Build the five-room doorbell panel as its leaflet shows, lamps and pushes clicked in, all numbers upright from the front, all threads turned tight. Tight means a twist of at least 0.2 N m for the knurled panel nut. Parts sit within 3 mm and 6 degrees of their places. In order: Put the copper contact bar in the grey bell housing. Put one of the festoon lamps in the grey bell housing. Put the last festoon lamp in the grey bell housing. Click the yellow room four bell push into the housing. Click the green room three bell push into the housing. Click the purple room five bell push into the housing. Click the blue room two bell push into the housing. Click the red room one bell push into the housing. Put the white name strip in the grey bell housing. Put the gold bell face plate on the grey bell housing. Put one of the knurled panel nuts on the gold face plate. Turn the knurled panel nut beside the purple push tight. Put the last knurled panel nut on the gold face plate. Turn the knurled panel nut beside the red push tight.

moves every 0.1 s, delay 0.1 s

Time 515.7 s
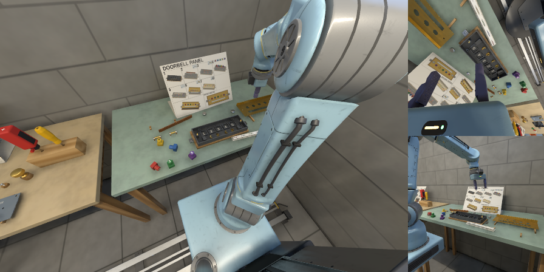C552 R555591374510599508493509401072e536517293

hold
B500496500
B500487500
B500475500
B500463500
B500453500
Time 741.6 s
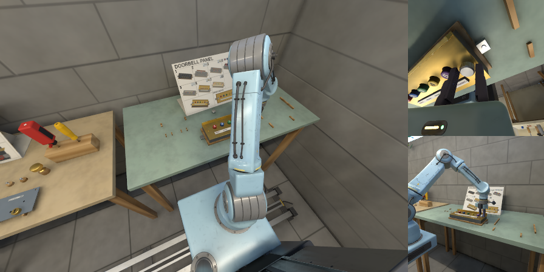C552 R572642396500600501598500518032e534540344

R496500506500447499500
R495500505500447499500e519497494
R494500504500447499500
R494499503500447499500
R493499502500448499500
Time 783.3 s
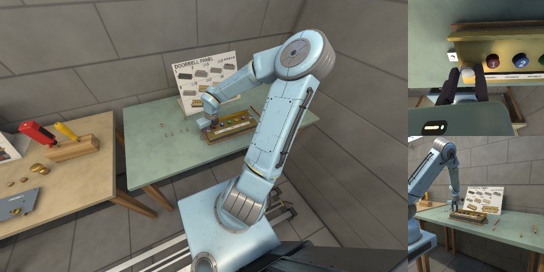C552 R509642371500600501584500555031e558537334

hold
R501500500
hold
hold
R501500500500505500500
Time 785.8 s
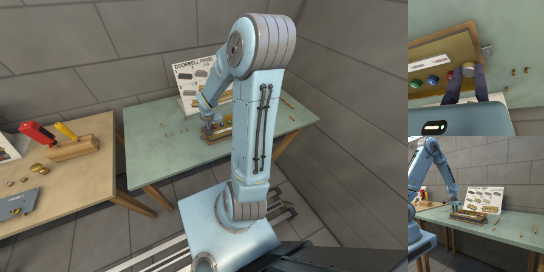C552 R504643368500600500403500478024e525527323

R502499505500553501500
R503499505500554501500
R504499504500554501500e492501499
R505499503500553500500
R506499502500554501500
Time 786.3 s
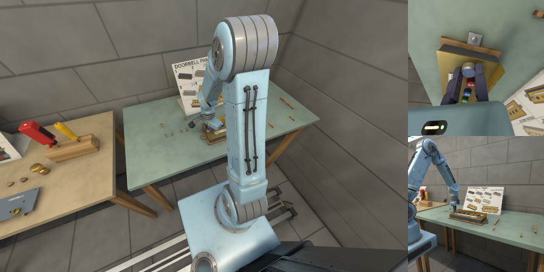C552 R504643371500600500431500572024e518527322

R507499501500554501500
R507499500500553500500
R507499498500553500500
R507499497500553500500
R506499496499554501500
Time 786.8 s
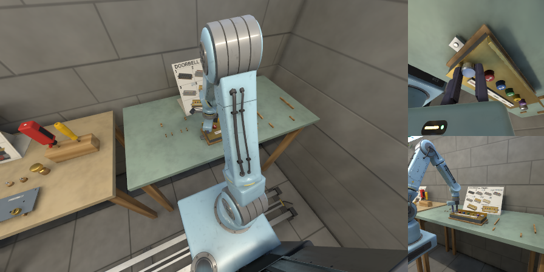C552 R507643372500600500526500597024e512528321

R505499495499553501500
R504499494499553500500
R503500493499553501500e488501494
R502500493499550501500e489501495
R501500494499538501500e486502495
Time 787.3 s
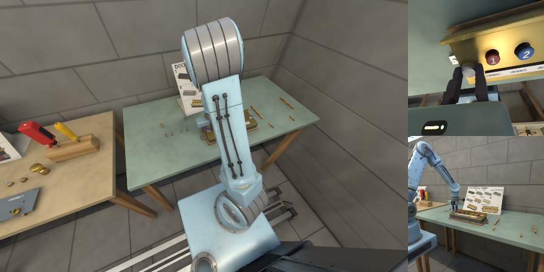C552 R510643370500600501598500518024e502529317

R500499496499525501500e485504495
R500499497499512501500e491502497
hold
hold
hold
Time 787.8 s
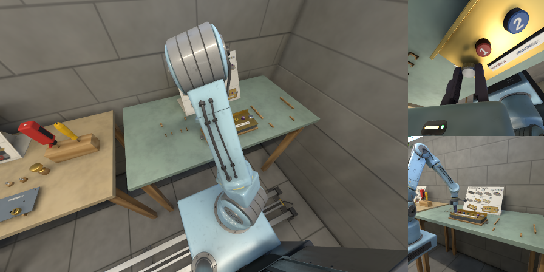C552 R510643369500600500599500485024e498530316

R500499498500499500510
R500499498500499500507
hold
hold
R501501501499495500500
R502501503499485500500
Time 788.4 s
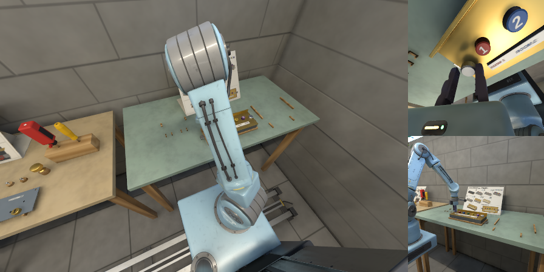C552 R510642369500600500599500486032e498530316

R503500504500472500500
R502500505500459500500
R499500506500451499500
R496500507501447499500
R495499506500447500500
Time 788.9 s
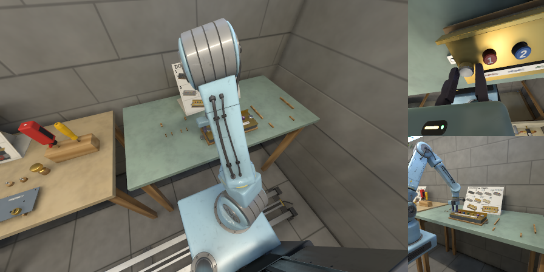C552 R510643371501600500589499545032e504529318

R495500505500447500500
R494500503500446500500
R493500501500447500500
R493500501500447500500
R493500499500447499500
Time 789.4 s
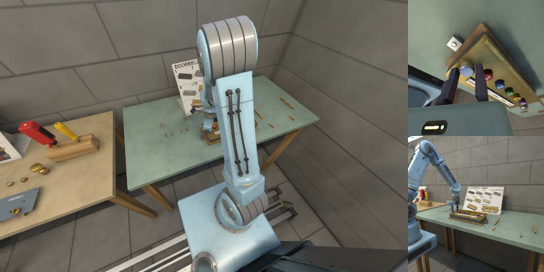C552 R507643373500600500507500600032e511528321

R493500497500446499500e515498502
R493500496500447500500
R495500496500446500500
R496500494500447500500
R497500493500447500500
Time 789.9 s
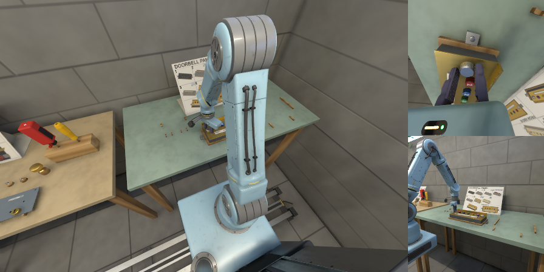C552 R503642372500600500418500558032e519527323

R499500492501447500500
R500500492501446500500
R502500493500446499500
R503500494500447499500
R504500494500447500500
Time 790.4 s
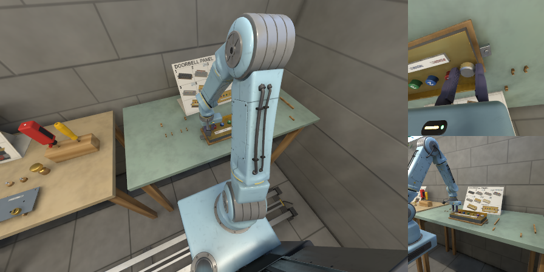C552 R503642368499600500409500460032e526527323

R506500495500446500500
R507500496500446499500
R507500498500447499500
R507500499500447500500
R507501501500447500500e521504506
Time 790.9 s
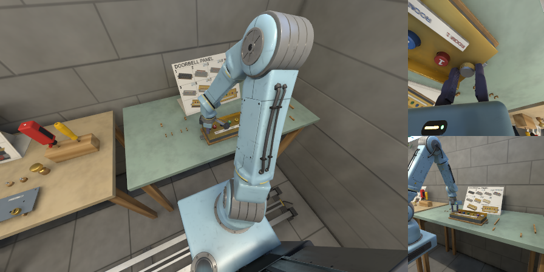C552 R506642365500600500488500401032e534527323

R507501502500447500500
R507500504500446500500
R505500505500447500500
R504500505500447500500
R503500506500447500500
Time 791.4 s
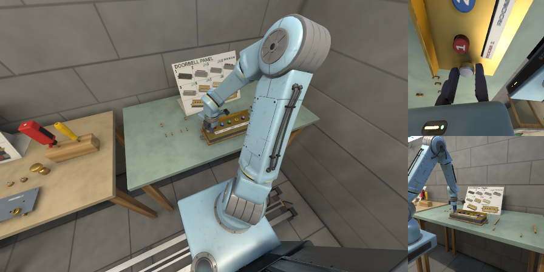C552 R510642367500600500579500438032e545529327

R502500507500447500500
R500501508499447499500
R499500507500451499500
R497500504500462500500
R497500501500475500500
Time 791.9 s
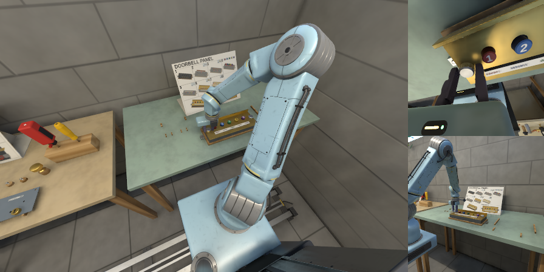C552 R510642371501600500592499540032e555535333

R498500501500488500500
R499500500
hold
hold
R500500500500500500469
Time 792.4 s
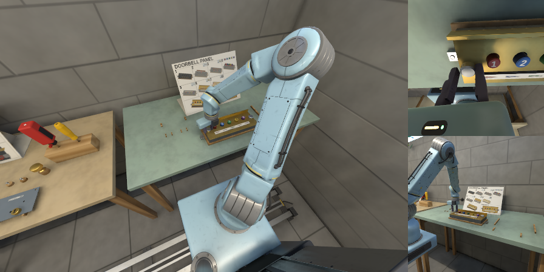C552 R509642371500600500584499554032e556536333

hold
hold
hold
hold
hold
